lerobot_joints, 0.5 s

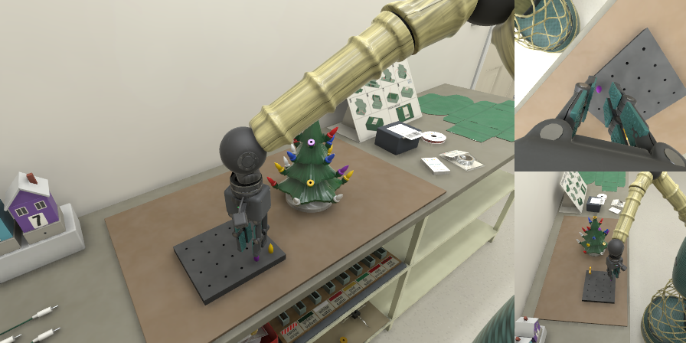R joints 136 3 57 106 -45 -58 -50, 576 182 966, 0 -1 -100, 81 58 -1, 25. Torso joints 523. Base. Camera 126 377 1466, 76 -37 -54, -47 -88 -5
{"j1.pos": 136.0, "j2.pos": 2.8, "j3.pos": 57.0, "j4.pos": 106.1, "j5.pos": -45.4, "j6.pos": -58.1, "j7.pos": -50.2, "grip.pos": 22, "t1.pos": 523.4, "forward.pos": 0.0, "left.pos": 0.0, "turn_left.pos": 0.0}

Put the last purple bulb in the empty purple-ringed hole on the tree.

{"j1.pos": 134.8, "j2.pos": 1.7, "j3.pos": 55.6, "j4.pos": 106.6, "j5.pos": -46.5, "j6.pos": -55.7, "j7.pos": -49.6, "grip.pos": 22, "t1.pos": 523.4, "forward.pos": 0.1, "left.pos": 0.0, "turn_left.pos": 0.0}
